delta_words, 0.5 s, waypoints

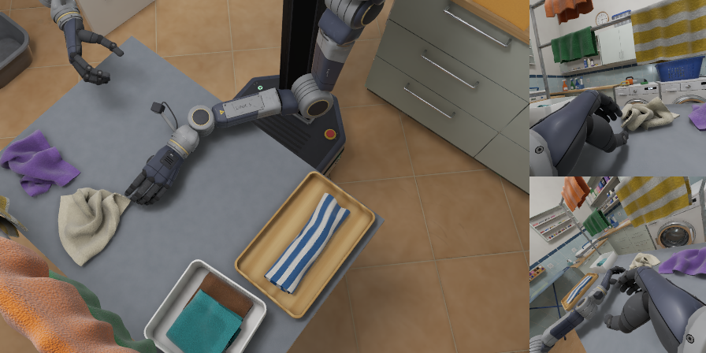R -370 919 663, 88 34 -32, -34 0 -94, 55, tips 15 12 124, 21 82 126, 4 81 126, -12 82 121, -28 85 110. L -323 1058 393, -69 60 -41, 8 63 78, 29, tips 15 -25 124, 21 -69 125, 4 -69 125, -12 -70 121, -28 -72 109. Base. Camera 1099, 0 93 37, 100 0 0

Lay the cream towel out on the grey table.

R right 0 close 1t500500500i500500500m500500500r500500500l500500500 L left 17 down 6 near 14 tipaway 3 ccw 8 tipleft 3 open 1t500501500i500501500m500499500r500500500l500500500 B500500500
